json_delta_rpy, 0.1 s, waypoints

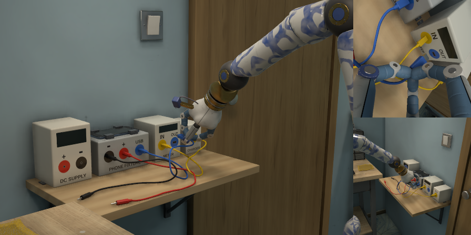R 610 -6 84, 65 -1 -76, 36 -87 32, 0, tips 0 -9 133, 6 3 131, -7 6 134. Base. Camera -285 869 398, 72 -67 -20, -68 -73 0

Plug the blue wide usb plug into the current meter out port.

{"arm": {"position": {"x": 15.6, "y": -25.6, "z": -18.5}, "rotation": {"roll": -0.3, "pitch": -1.7, "yaw": 2.4}, "thumb": {"thumb_x": 0.0, "thumb_y": 7.5, "thumb_z": -5.5}, "index": {"index_x": -5.5, "index_y": -2.5, "index_z": -3.5}, "middle": {"middle_x": 9.5, "middle_y": -7.0, "middle_z": -7.5}}, "base": {"forward": -0.4, "left": 0.3, "turn_left": 0.0}}
